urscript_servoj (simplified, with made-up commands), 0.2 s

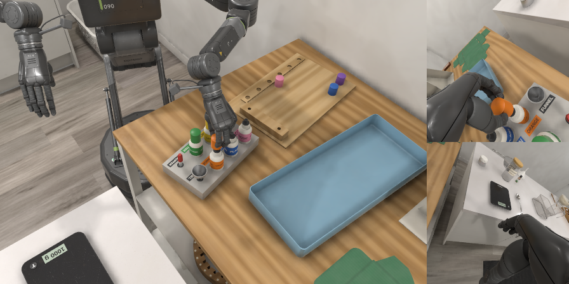R joints 119 51 -105 106 -102 71 -122, 519 -222 316, 0 0 -100, 100 0 0, 96, tips 15 -12 123, 21 106 124, 4 106 125, -13 107 122, -28 104 102. L joints 90 33 -90 73 57 -69 62, 655 220 181, 0 0 -100, -96 -28 0, 26, tips 15 -25 124, 23 -66 125, 6 -67 125, -10 -42 56, -22 -42 51. Torso joints 314. Base. Camera 1396 43 1081, -62 14 -77, 22 98 0
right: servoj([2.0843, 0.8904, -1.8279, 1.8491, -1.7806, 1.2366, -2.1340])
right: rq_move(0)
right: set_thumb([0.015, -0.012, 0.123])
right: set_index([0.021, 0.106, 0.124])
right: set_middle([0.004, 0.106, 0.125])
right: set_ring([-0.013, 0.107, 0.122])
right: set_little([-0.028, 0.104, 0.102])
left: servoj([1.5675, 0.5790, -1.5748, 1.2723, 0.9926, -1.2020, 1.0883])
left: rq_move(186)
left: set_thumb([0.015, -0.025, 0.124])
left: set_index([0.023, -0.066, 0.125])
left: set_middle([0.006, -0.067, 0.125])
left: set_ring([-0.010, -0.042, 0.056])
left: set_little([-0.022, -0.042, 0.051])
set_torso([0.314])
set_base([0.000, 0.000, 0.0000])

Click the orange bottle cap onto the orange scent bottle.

left: servoj([1.5610, 0.5810, -1.5755, 1.2749, 0.9824, -1.1947, 1.0965])
left: rq_move(225)
left: set_thumb([0.016, -0.034, 0.122])
left: set_index([0.023, -0.062, 0.124])
left: set_middle([0.006, -0.062, 0.124])
left: set_ring([-0.010, -0.042, 0.057])
left: set_little([-0.021, -0.042, 0.051])
set_base([0.000, 0.000, -0.0002])
